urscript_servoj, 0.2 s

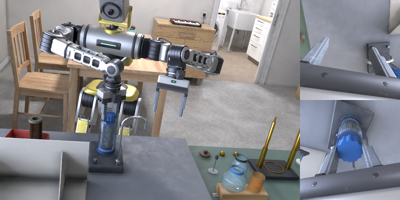R joints 96 -5 -99 78 -82 82 35, 399 106 199, 0 0 -100, -73 68 0, 45. L joints 95 65 -77 99 -96 90 33, 500 341 319, 34 -1 -94, 0 -100 1, 83. Torso joints 423. Base. Camera 1534 371 796, -91 -9 -40, -16 98 14
servoj([1.6782, -0.0953, -1.7295, 1.3666, -1.4314, 1.4280, 0.6186]) # right
rq_move(150) # right
servoj([1.6521, 1.1374, -1.3515, 1.7286, -1.6747, 1.5634, 0.5837]) # left
rq_move(62) # left
set_torso([0.423])
set_base([0.000, 0.000, 0.0000])

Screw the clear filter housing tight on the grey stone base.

servoj([1.6902, -0.0976, -1.7443, 1.3659, -1.4158, 1.4154, 1.0613]) # right
rq_move(173) # right
set_base([0.000, 0.000, 0.0001])
